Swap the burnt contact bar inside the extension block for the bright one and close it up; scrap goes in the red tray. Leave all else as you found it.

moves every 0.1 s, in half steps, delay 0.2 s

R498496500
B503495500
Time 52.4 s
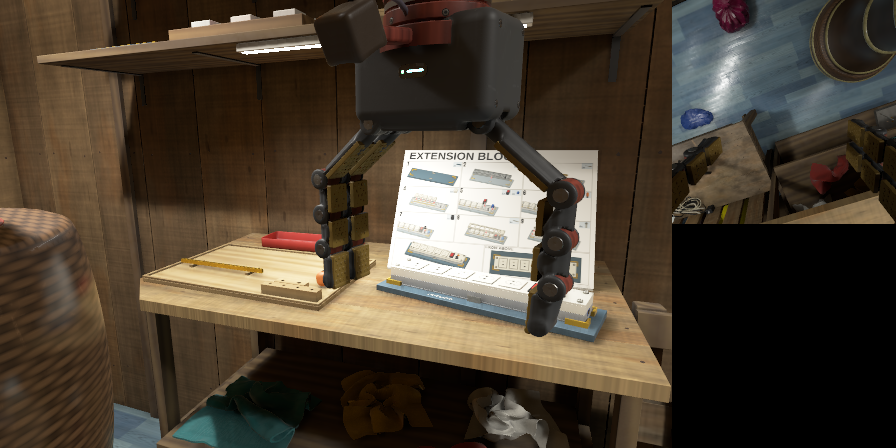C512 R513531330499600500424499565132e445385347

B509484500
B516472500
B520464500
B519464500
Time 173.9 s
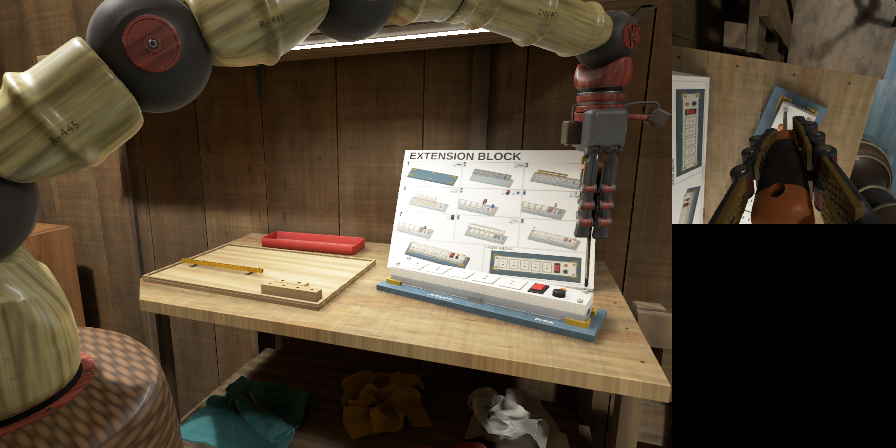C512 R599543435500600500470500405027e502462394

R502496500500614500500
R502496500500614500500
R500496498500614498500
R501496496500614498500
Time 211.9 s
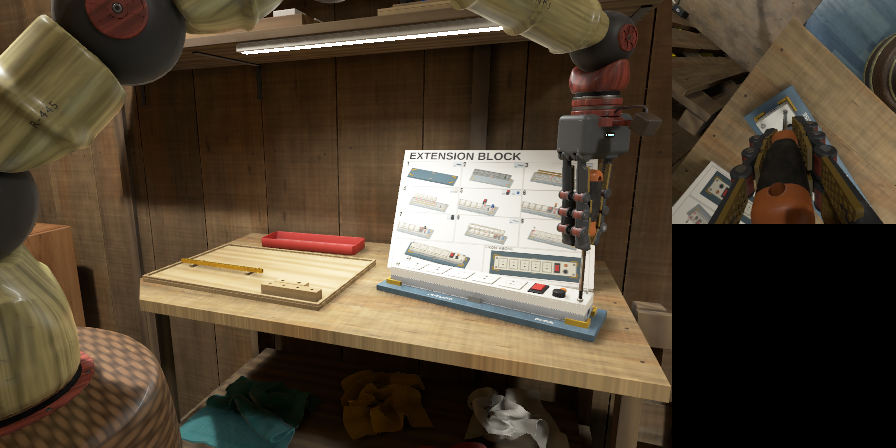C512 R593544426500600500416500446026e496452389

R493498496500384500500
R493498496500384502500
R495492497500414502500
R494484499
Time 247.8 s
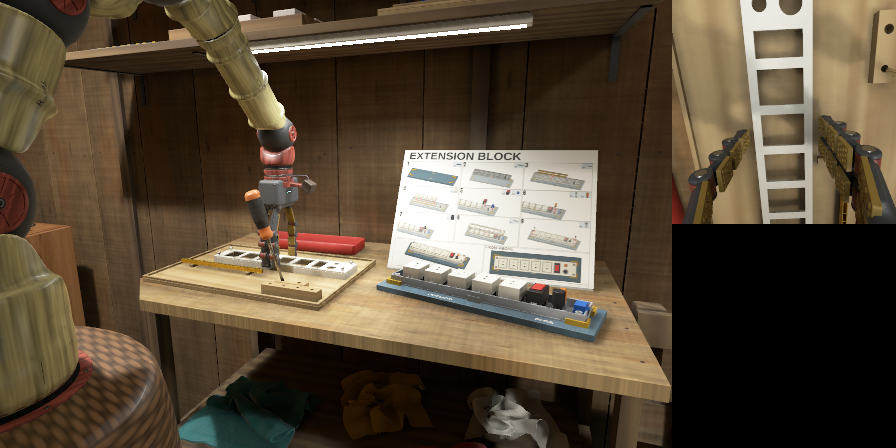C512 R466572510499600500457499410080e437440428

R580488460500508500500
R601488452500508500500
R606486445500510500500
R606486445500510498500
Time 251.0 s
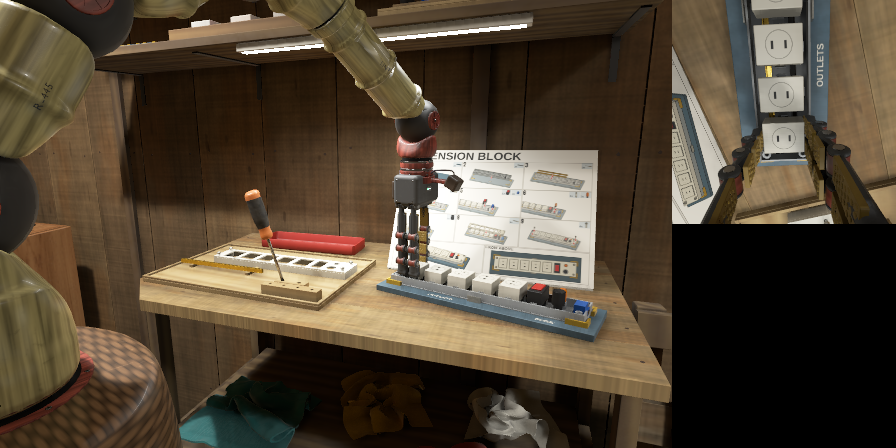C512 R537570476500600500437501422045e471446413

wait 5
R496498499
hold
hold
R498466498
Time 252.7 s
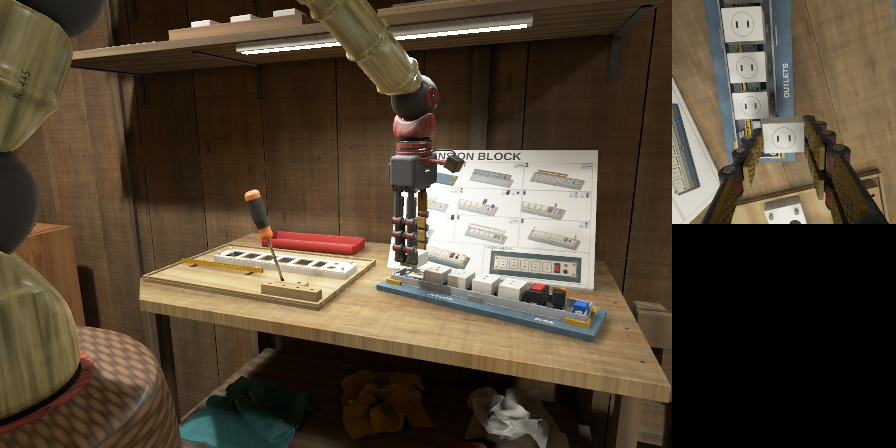C512 R533560459501600501437501422045e464433400

R488570452
R492560470
R497542487
R497520497
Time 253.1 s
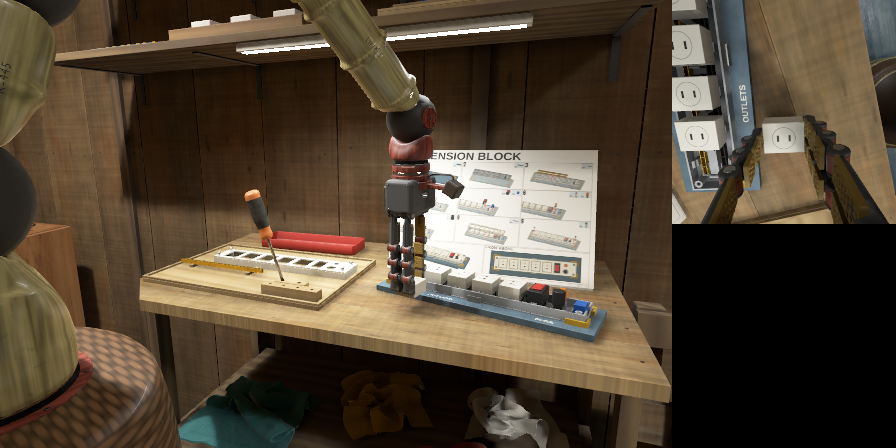C512 R530573448501600500437500422045e466436399

hold
hold
R498496500
hold
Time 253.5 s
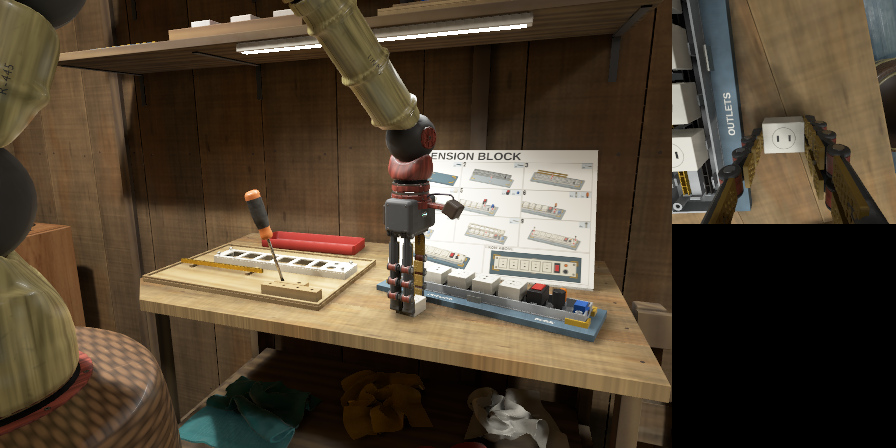C512 R530576447501600500437501422045e467437399

hold
hold
R498498498500500500515
hold
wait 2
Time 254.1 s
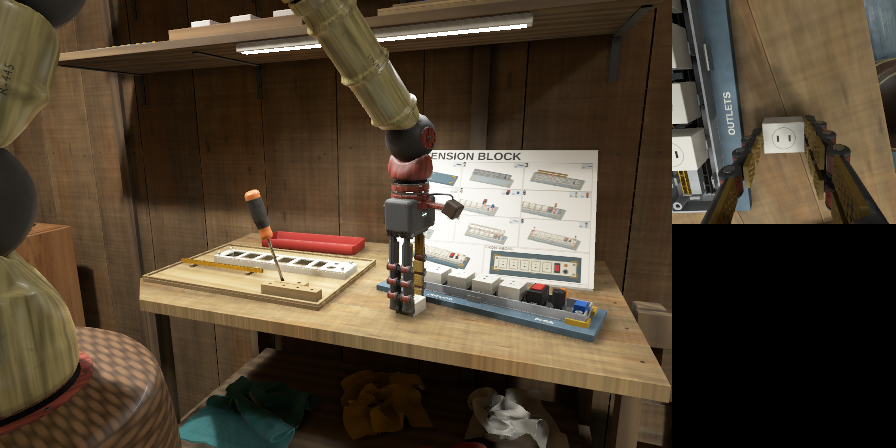C512 R530576447501600500437501422045e467437399

hold
hold
hold
hold
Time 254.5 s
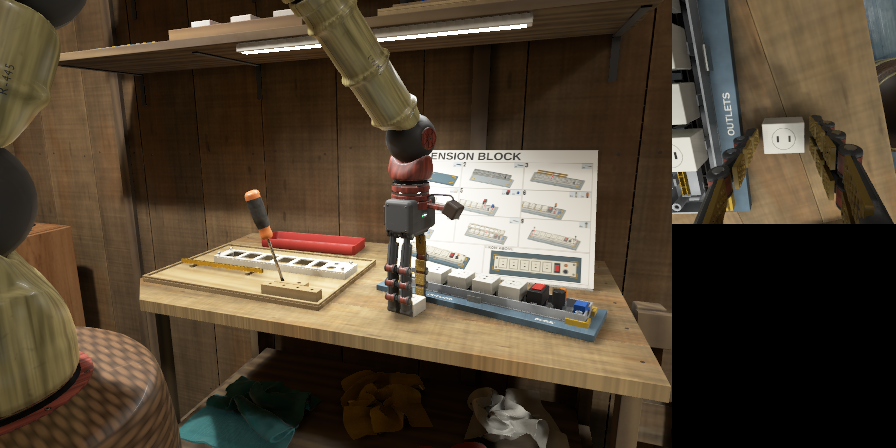C512 R530576447501600500437500422060e467437399

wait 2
R502470502
R506444510
R519432525
R532440542
R548460560
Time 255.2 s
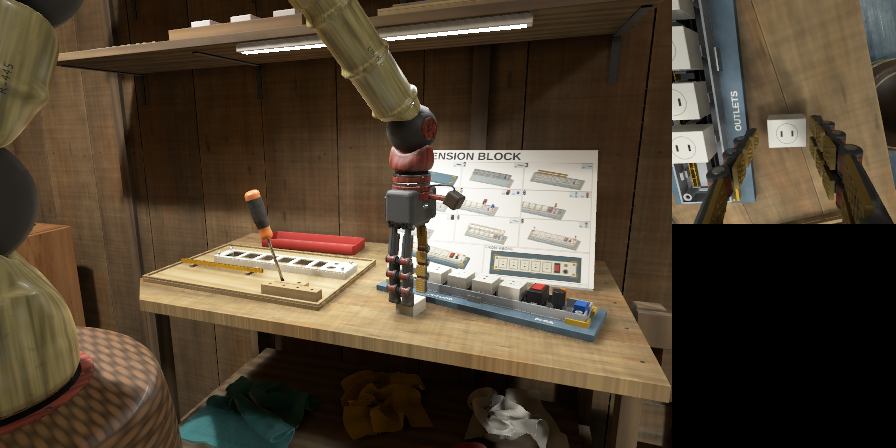C512 R531571448501600500437501422060e465435398

R557484568
R555496565
R545496557
R524496532
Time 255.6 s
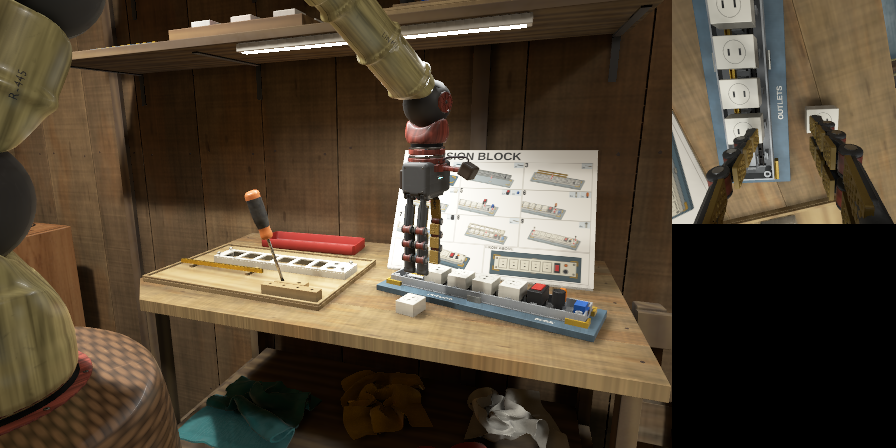C512 R542562462500600500437500422060e472441406

R507496508
hold
hold
R500526500
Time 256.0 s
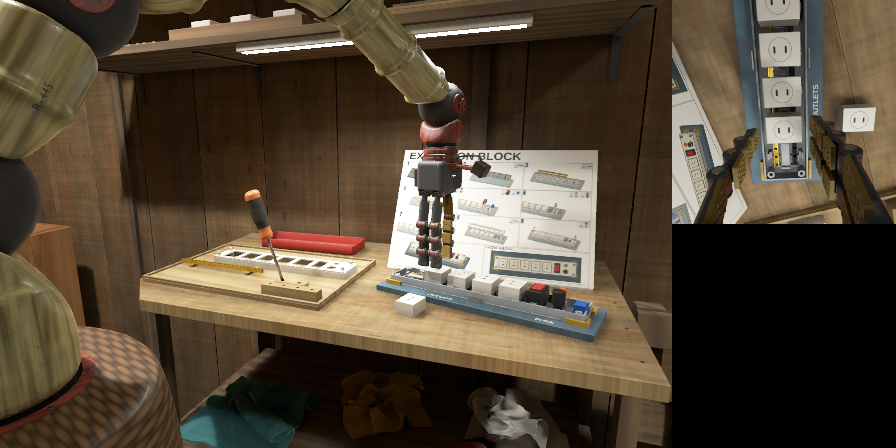C512 R547562468500600500438500422060e474444408

R500548502502500500460
R498540500500500502460
R500510498500500500460
hold
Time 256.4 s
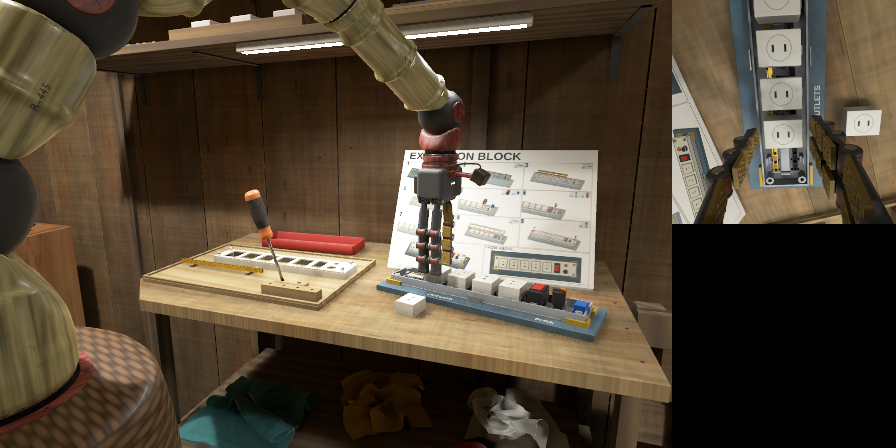C512 R547569468500600500437500422060e476448410

R497494497
R496496499500500500460
R498498500500500500460
R498498498500500500460
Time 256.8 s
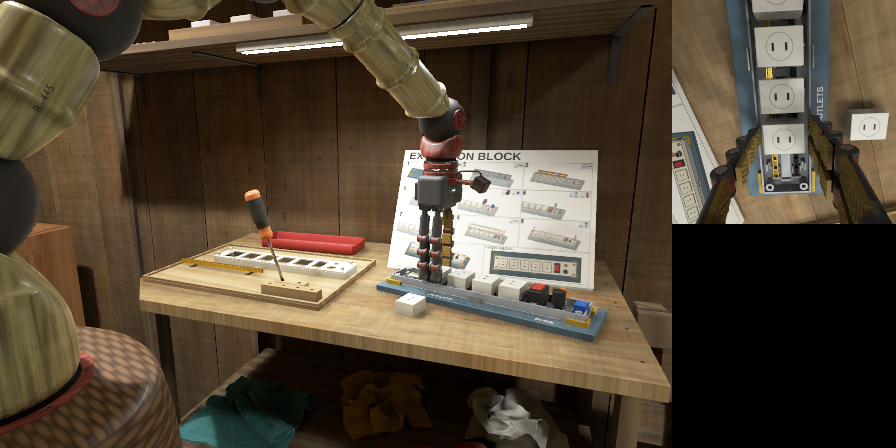C512 R547569468500600500437500422048e476447410

R498498498500500500490
R498498498500500500490
R498498500500500500490
hold
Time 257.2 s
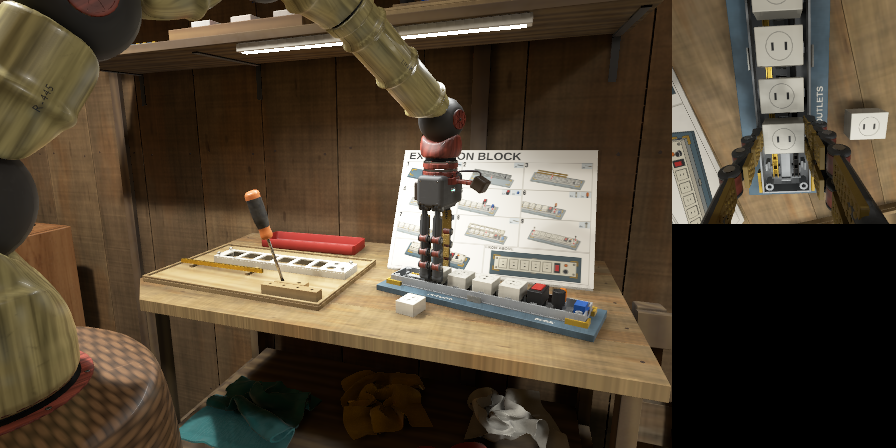C512 R547569468500600500437500422045e476447410

hold
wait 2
R498470498
R500444500500502500500
R506440501500512500500
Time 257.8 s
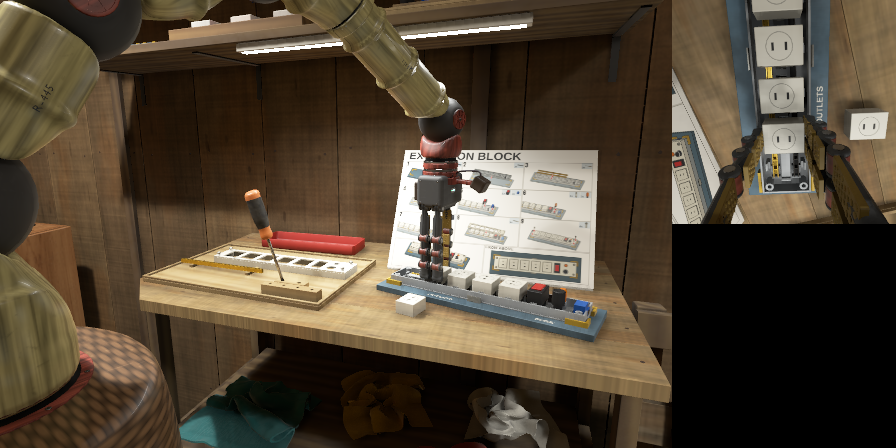C512 R547569468500600500437500422045e475447409

R513462505500526500500
R532482511500550500500
R547494519500572500500
R555498522500584500500
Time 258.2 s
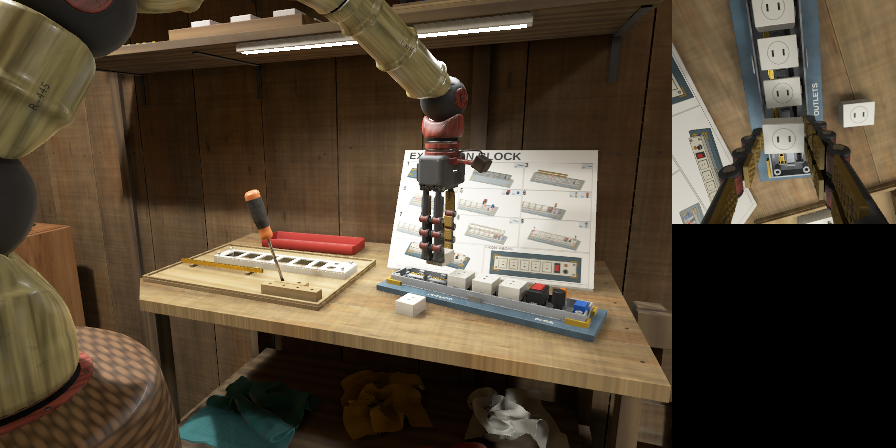C512 R549559469500600500427500432045e476446409

R555498522502590498500
R547506519502588498500
R538520514500582498500
R532536511500584498500
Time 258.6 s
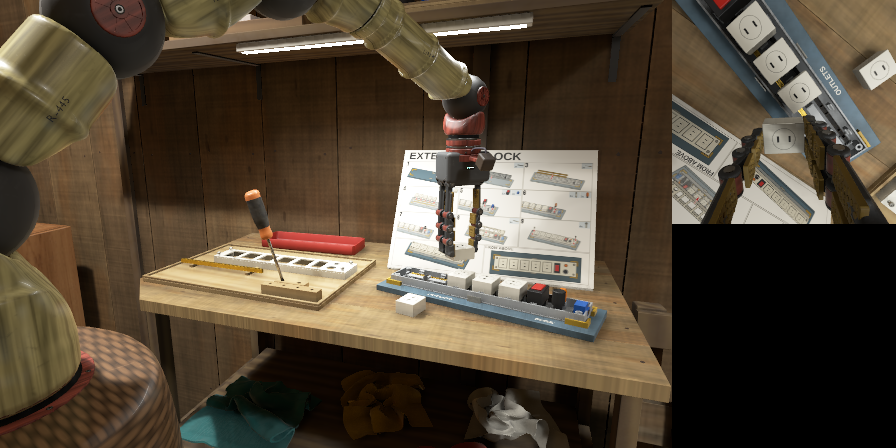C512 R561560475500600500401500489045e483456413

R528544510500584498500
R521546509502570498500
R513542505502550498500
R506536501500526498500
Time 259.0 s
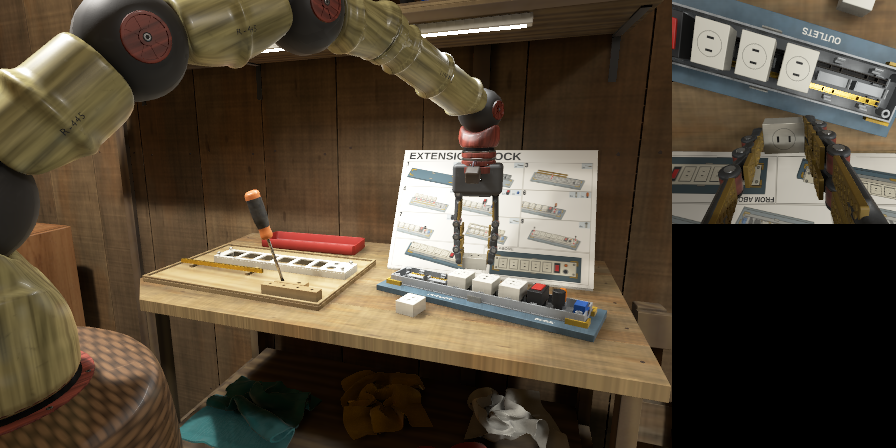C512 R568568477500600499413500548045e489466417

R500530500
R498516500
hold
R497502497500500500500
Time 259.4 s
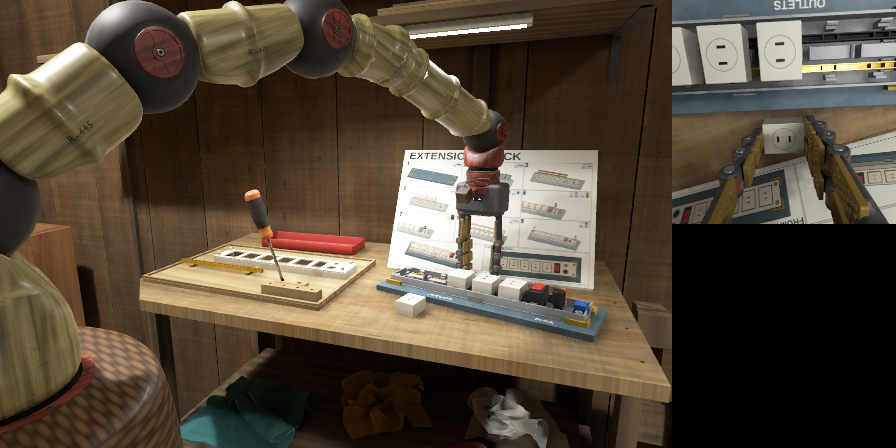C512 R570576478501600499422501563045e491470418

hold
R498496500
hold
hold
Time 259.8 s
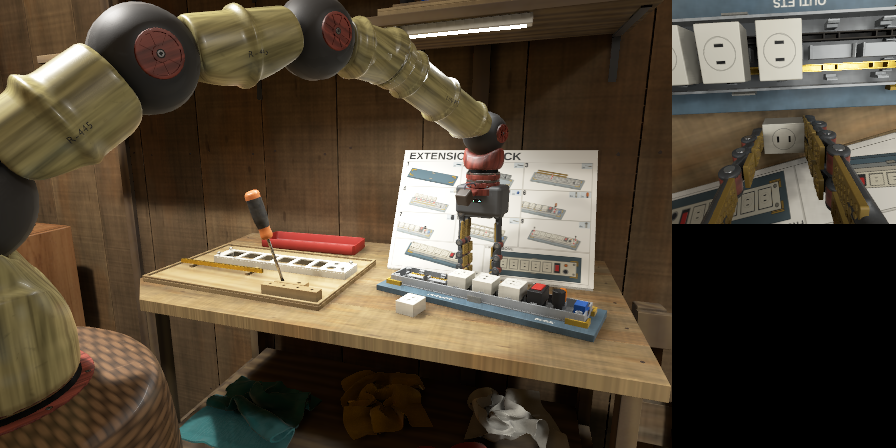C512 R570576478500600499422501563045e491471418

hold
R497498497500500500515
hold
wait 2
R498496500
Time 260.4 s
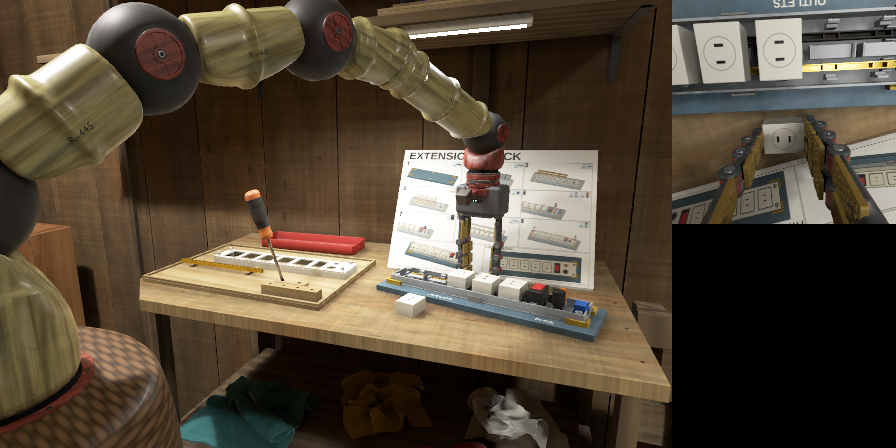C512 R570576478500600499422501563046e491471418

hold
hold
hold
hold
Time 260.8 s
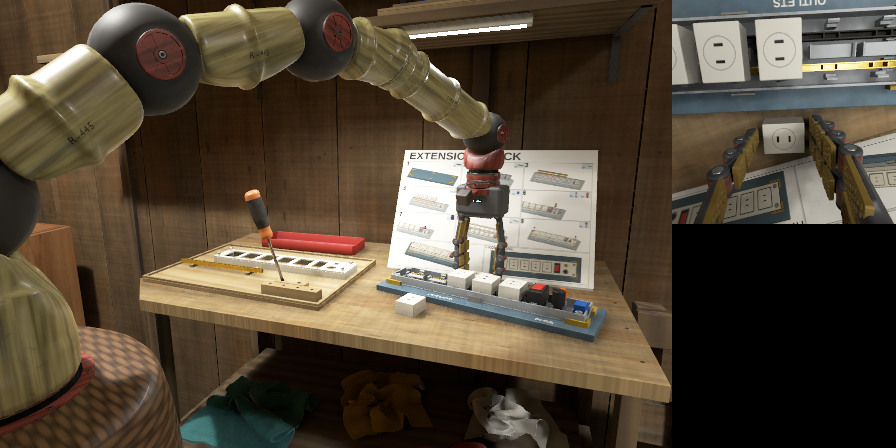C512 R570576478500600499422501563060e491471418

hold
hold
R496496499
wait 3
R497474495500496498500
R493454492500486498500
R488446489500466500500
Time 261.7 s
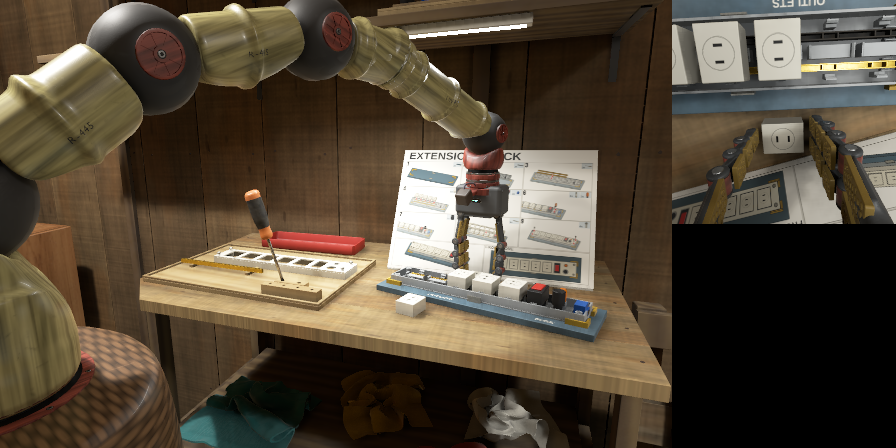C512 R570576478500600499422501562060e490469418

R485456482500444502500
R482458478500424500500
R479456475500412500500
R472466467500410500500
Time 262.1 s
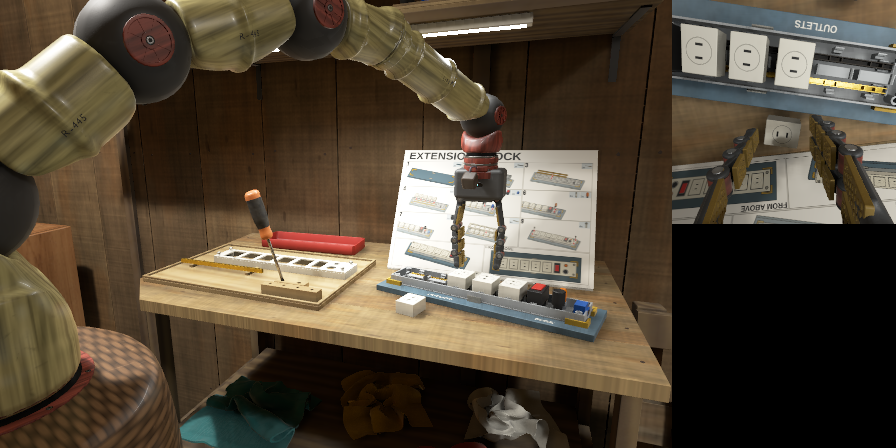C512 R568566475501600500406501535060e487461414

R468484460498410500500
R462498457498406500500
R464498457498406502500
R468500460500420502500
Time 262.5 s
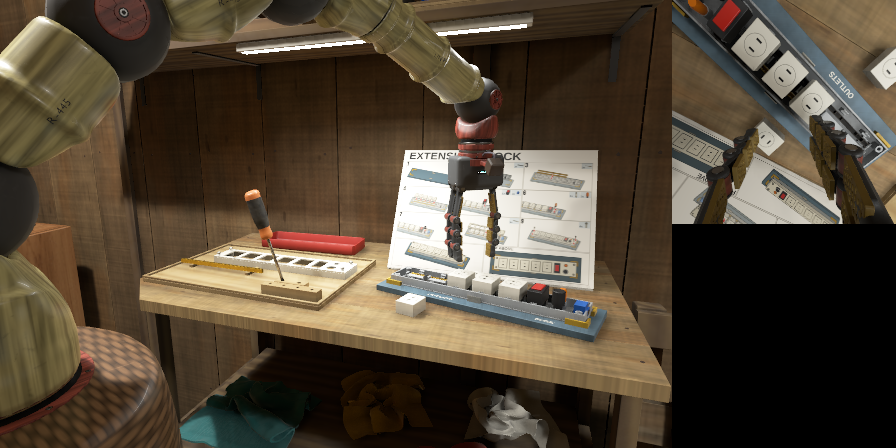C512 R562561468501600500405501467060e482451409

R476502470500438500500
R485500482500466500500
hold
R498498500
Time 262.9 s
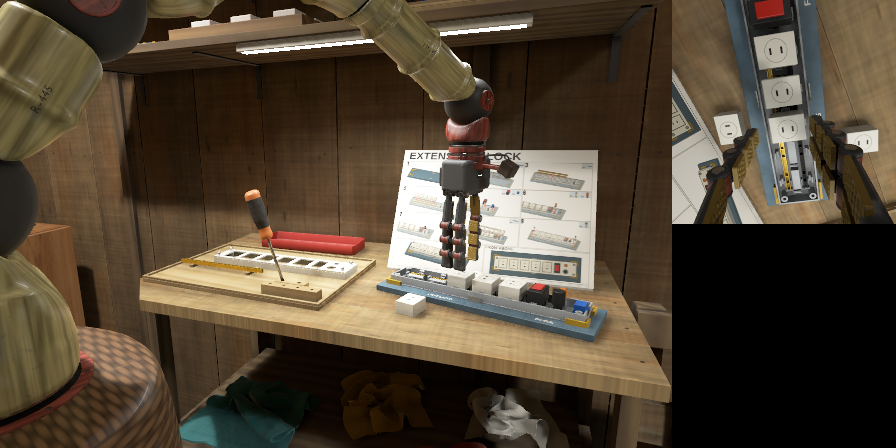C512 R556562461501600501436501423060e478446405

R498498500498500500500
hold
R496494499500500500500
R496500499
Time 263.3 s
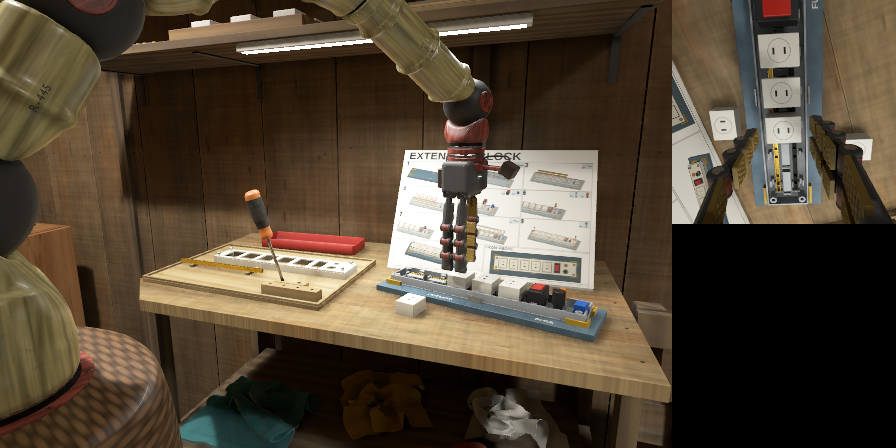C512 R556562461501600500437501422060e478446405

R498524500
R500546502500500502500
R498536502
R498510500
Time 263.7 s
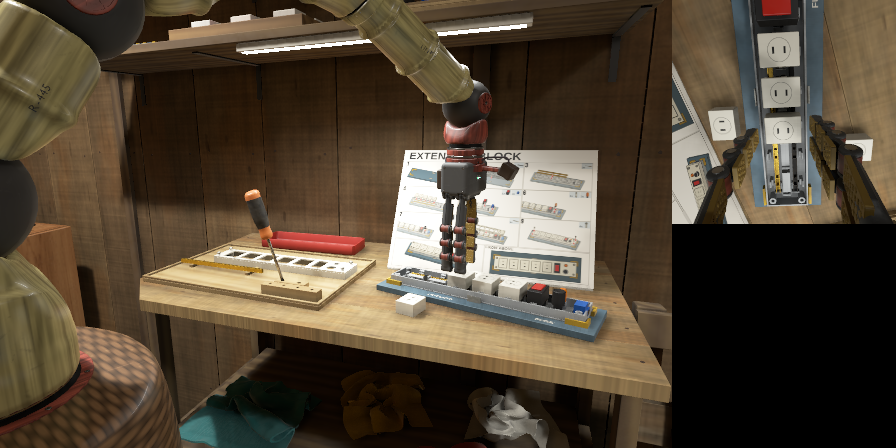C512 R556566461500600500437500422060e480449406

hold
R497494497500500498460
R498498500500500500460
R498498500500500500460
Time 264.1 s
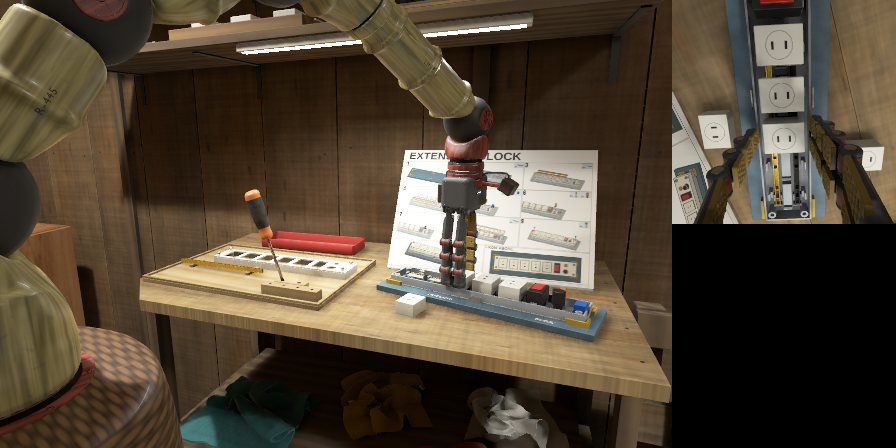C512 R556569461500600500437500422060e480449406

hold
R498496500500500500460
R498496500500500500460
R498496500500500500490
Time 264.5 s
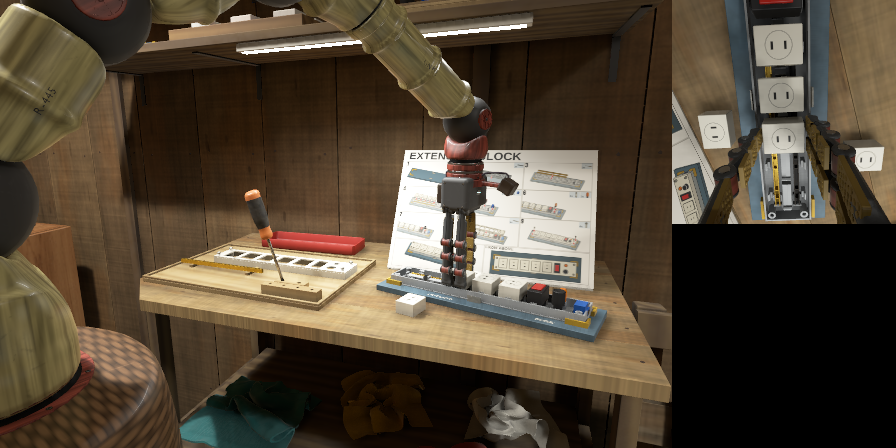C512 R556570461500600500437500422047e480449407

R498496500500500500490
R498496500500500500490
hold
hold
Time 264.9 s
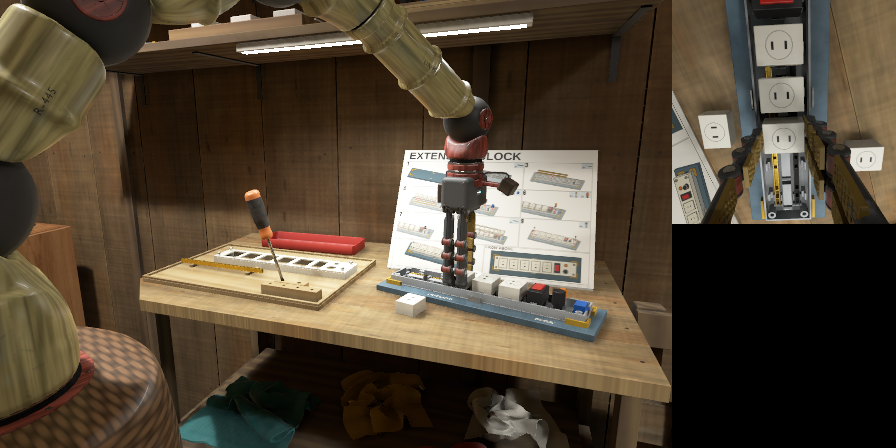C512 R556570461500600500437500422045e481449407

hold
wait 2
R498466498
R495440497
R487440485
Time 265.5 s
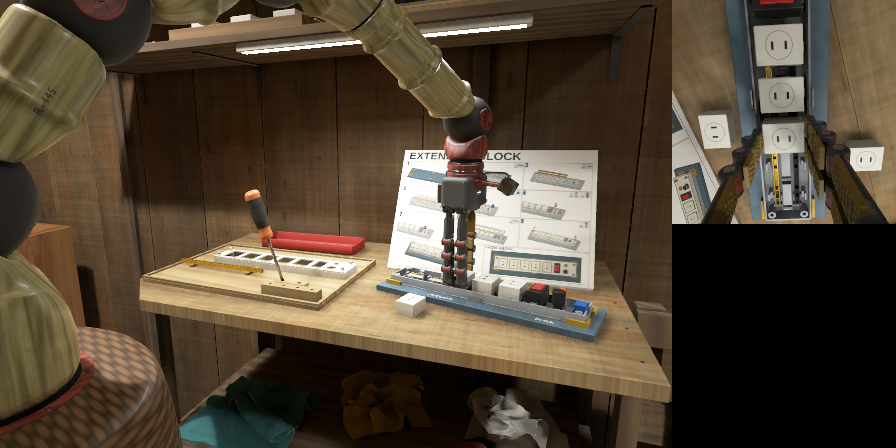C512 R556569461500600500437500422045e481449407

R472466469
R458484448
R445496433
R447512435
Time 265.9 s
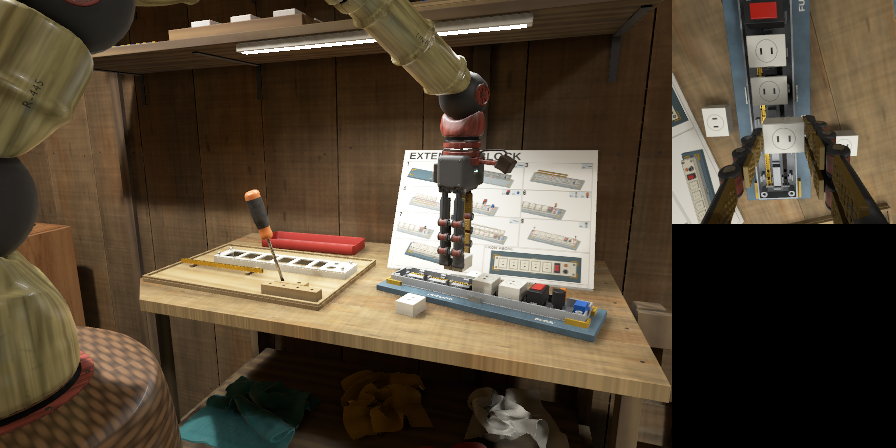C512 R551559455500600500437500422045e474440401

R456528447
R466554458
R473570465
R482562478
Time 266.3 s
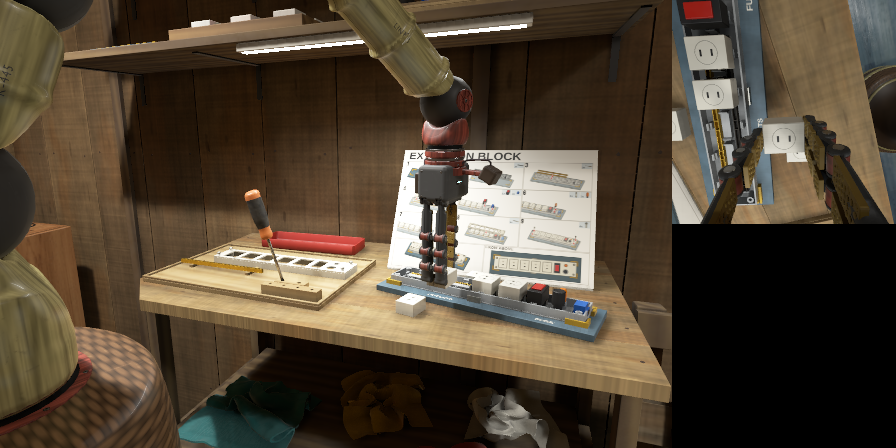C512 R542564444500600501437501422045e470435396

R492540490
R497518497
hold
hold
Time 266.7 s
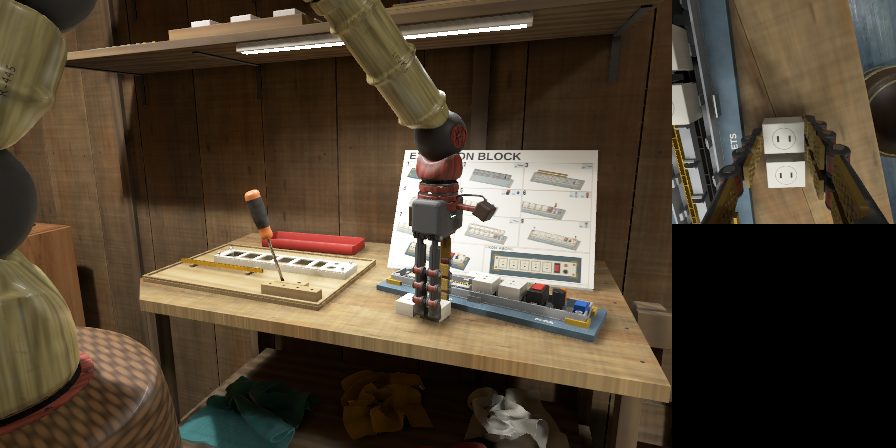C512 R539576440500600500437500422045e472439396

R498496500
hold
hold
hold
R498496500500500500515
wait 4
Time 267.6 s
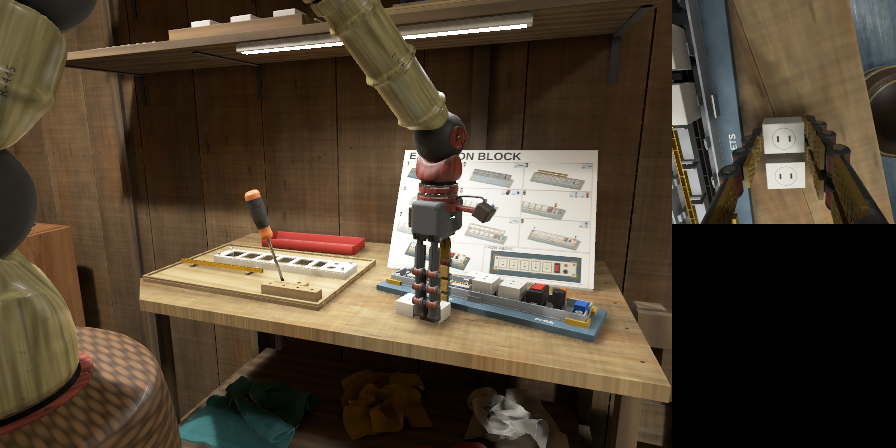C512 R539576440500600500437500422045e472439396

hold
hold
hold
hold
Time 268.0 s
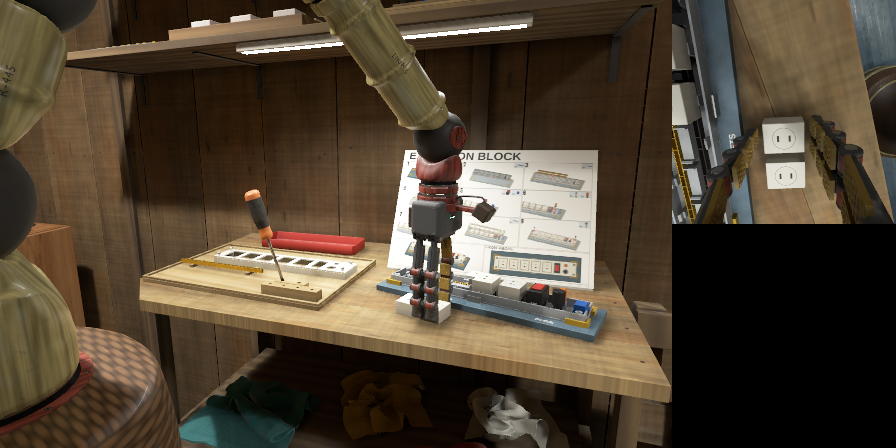C512 R539576440500600500437500422060e472439396

hold
R500476500
R503454503
R520442511
R537444518
R548456523
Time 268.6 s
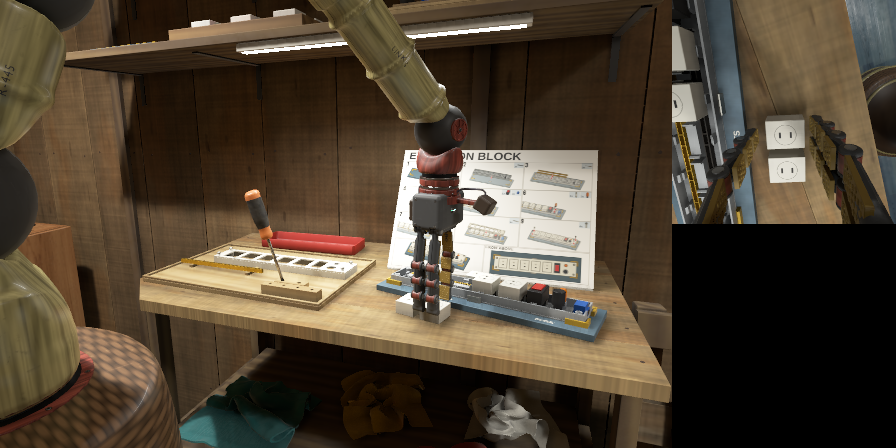C512 R540570440500600500437500422060e470436395

R554472526
R565484533
R575492539
R568498535
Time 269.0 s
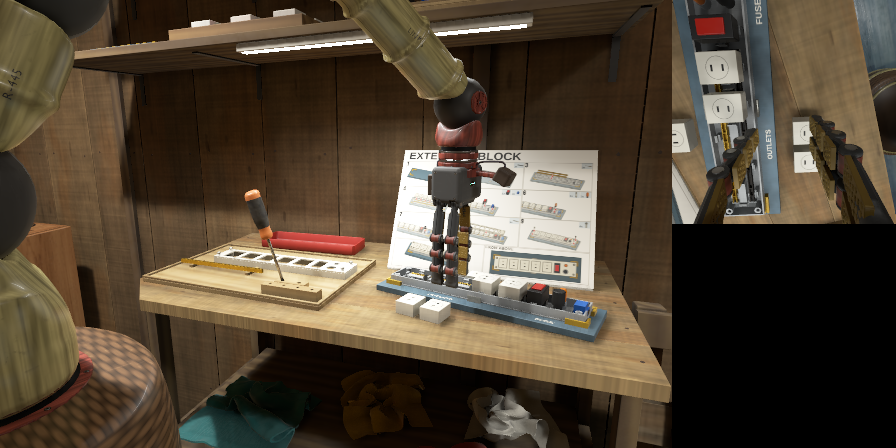C512 R551563446499600500437499422060e476441398

R552498526
R526494514
R505494503
hold
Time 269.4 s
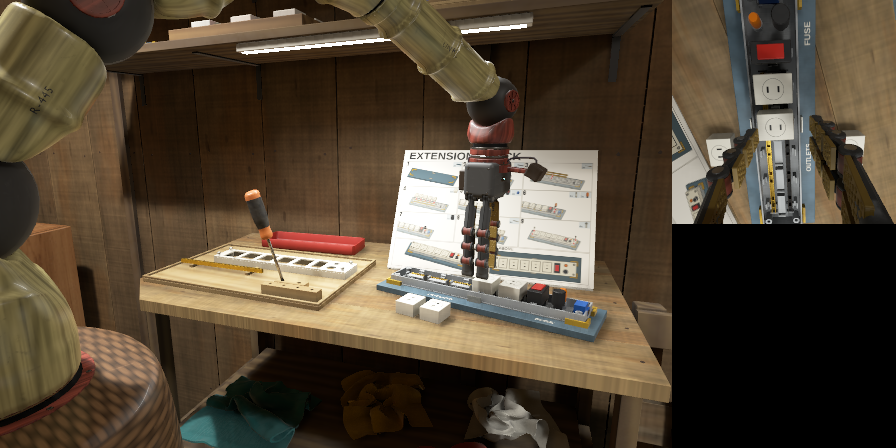C512 R564563453499600499437499422060e484448402

hold
hold
hold
R498496502
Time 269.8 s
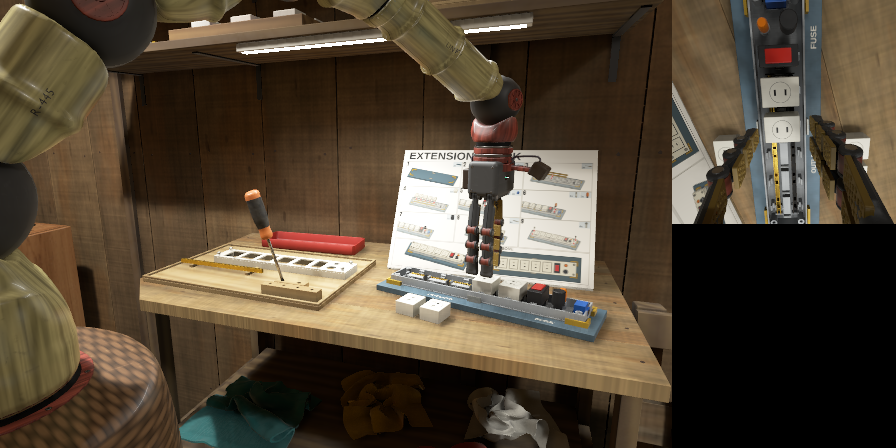C512 R565562453499600500437500422060e484449402

R498496502
hold
R498498500
hold
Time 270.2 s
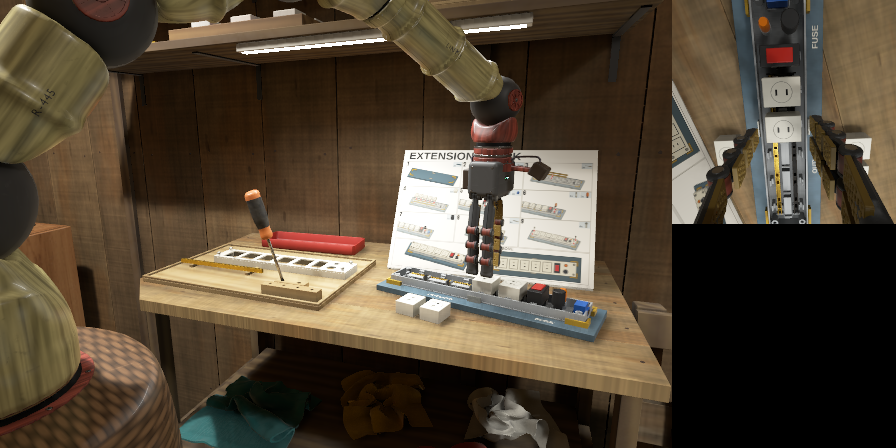C512 R565563454500600500437500422060e484449402

hold
R498524500500500498500
R498546500500500498460
R496538499500500500460
R500508502500500498460
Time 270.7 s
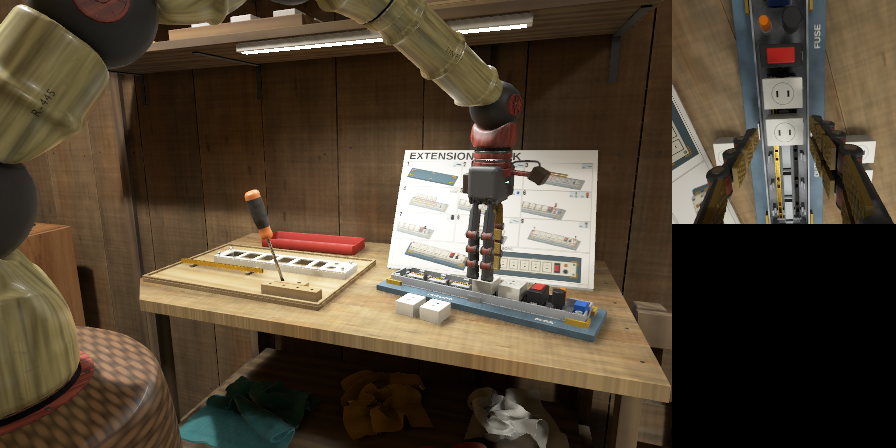C512 R565568453500600500437500422060e485452403

hold
hold
R496496499500500500460
R498498500500500500460
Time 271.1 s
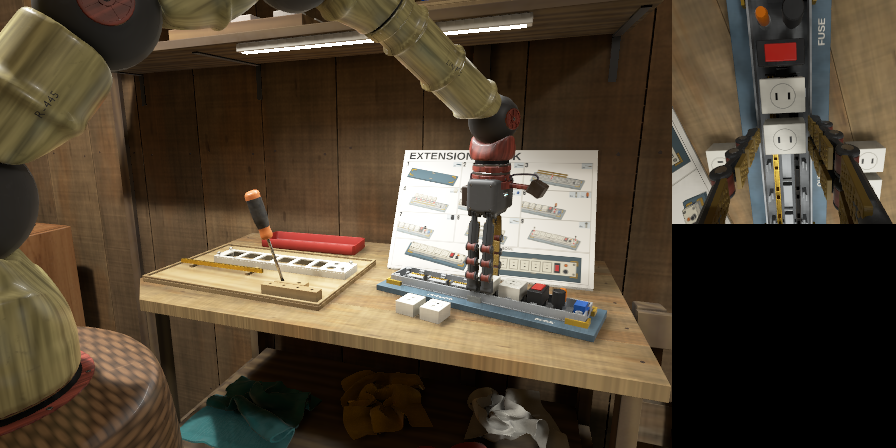C512 R566570454501600500437500422053e485452403

R498498500500500500490
R498498500500500500490
R498498500500500500490
hold
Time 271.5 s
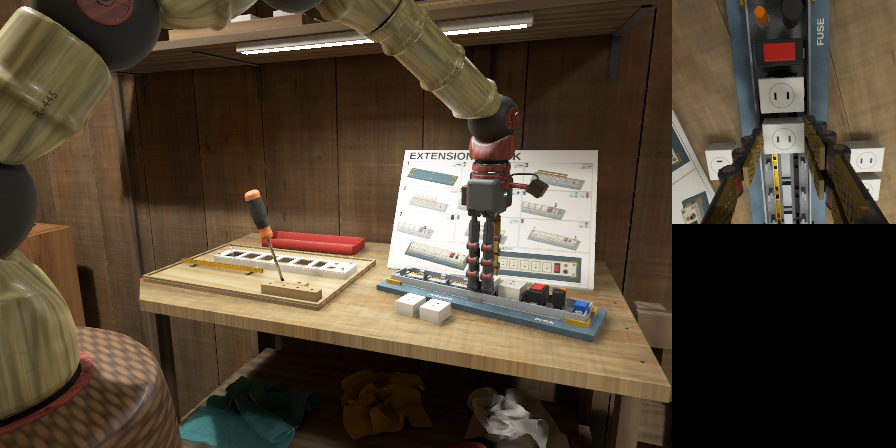C512 R565570454500600500437500422045e485452403

hold
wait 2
R498468500
R497442497
R487438487
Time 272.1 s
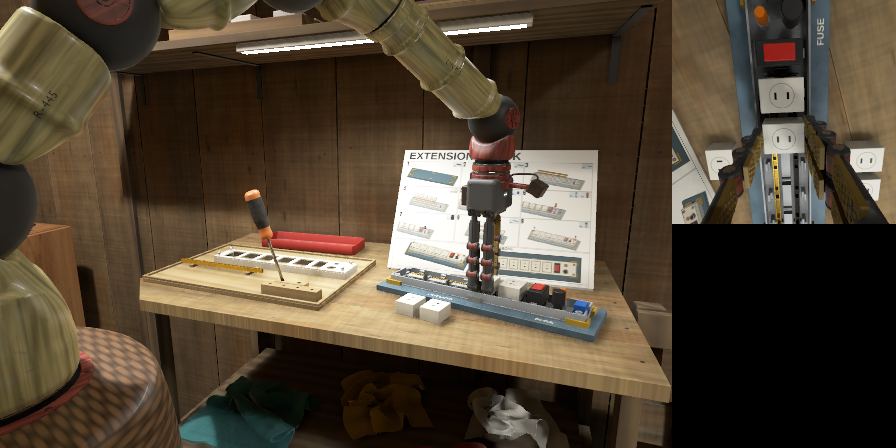C512 R565568454500600500437500422045e485451403

R474464470
R456482447
R445494433
R445512435
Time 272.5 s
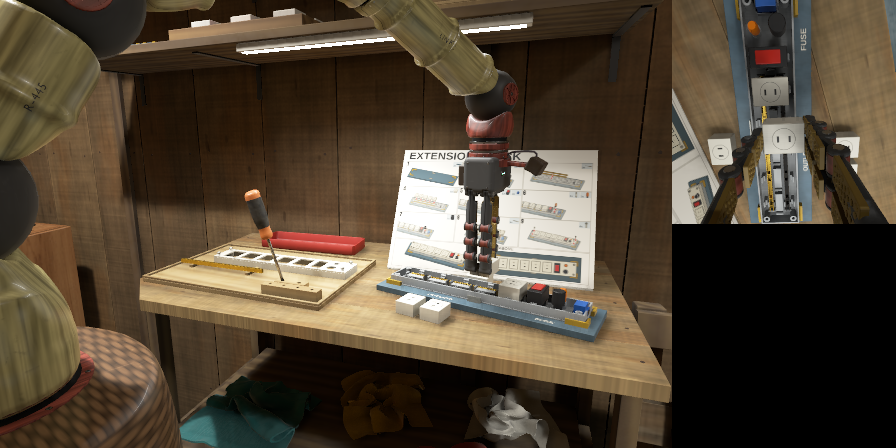C512 R561560447501600500437501422045e479442398

R454528447
R464554459
R472568467
R482560478
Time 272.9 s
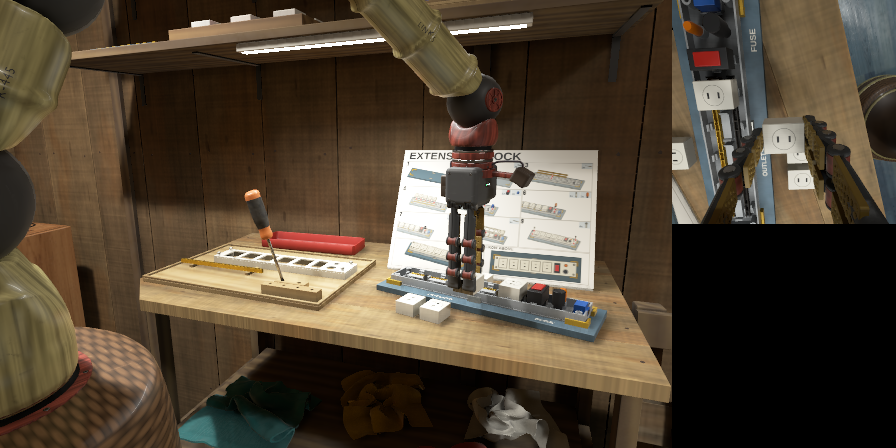C512 R551566435501600500437501422045e475438392

R492540490
R495518497
hold
hold
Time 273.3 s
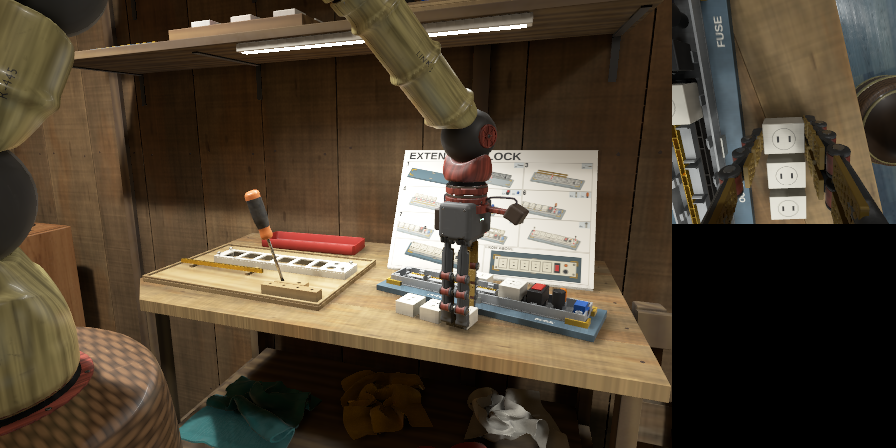C512 R549576432500600500437500422045e477441393

R498498500500500498515
hold
R498498500500500500500
hold
hold
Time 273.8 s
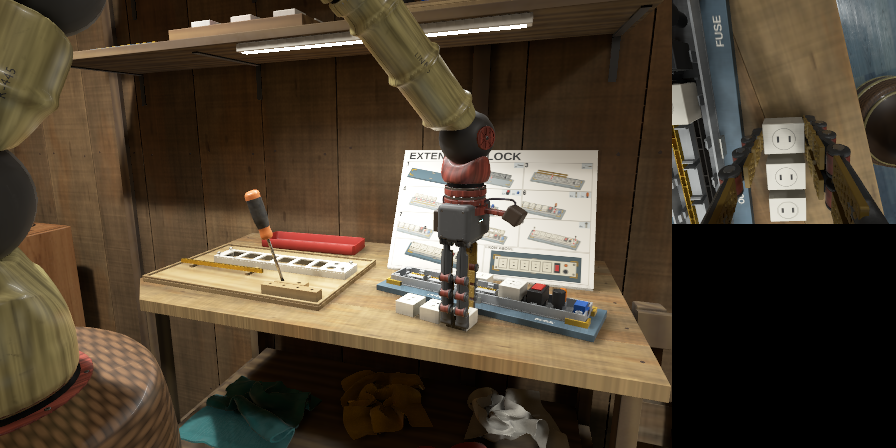C512 R549576432501600500437501422045e476441393

hold
hold
hold
hold
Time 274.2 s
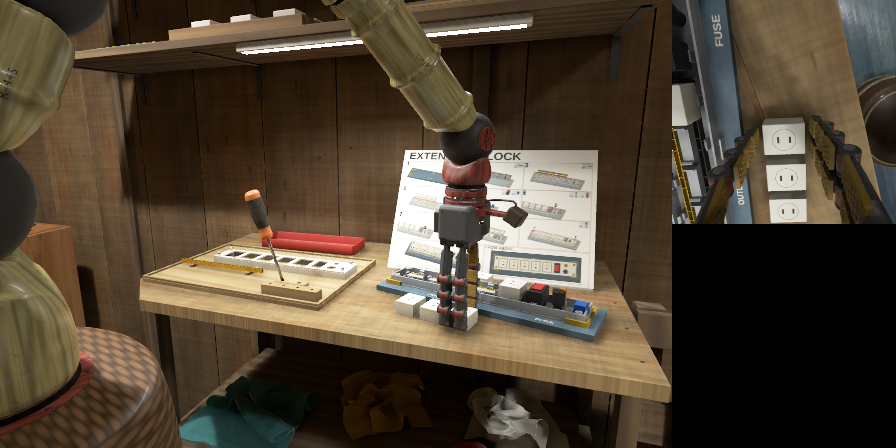C512 R549577432501600500437500422060e477441393

hold
R502470502
R511442506
R533430517
R551440528
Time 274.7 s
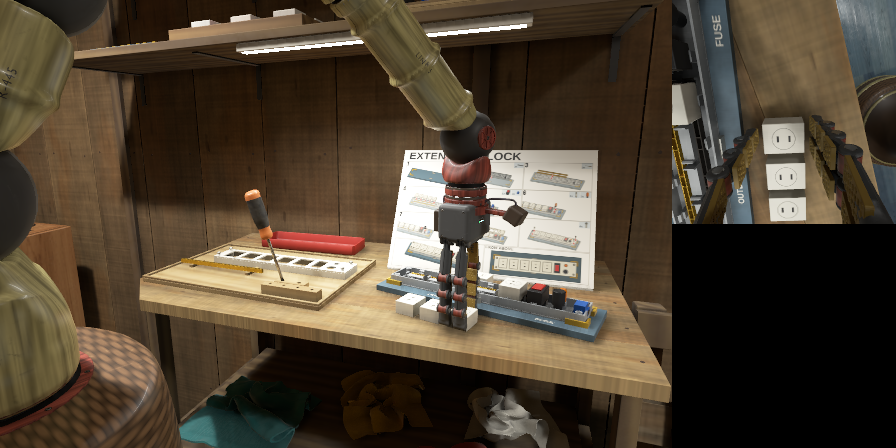C512 R549573433501600500437501422060e475438392

R575462539
R588484546
R583496543
R568498535
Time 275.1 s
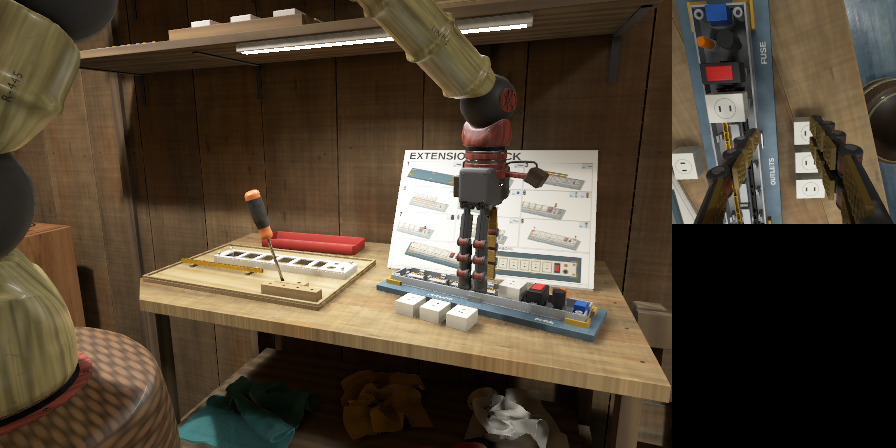C512 R563563440500600500437500422060e483445396

R537496518
hold
R498492500
hold
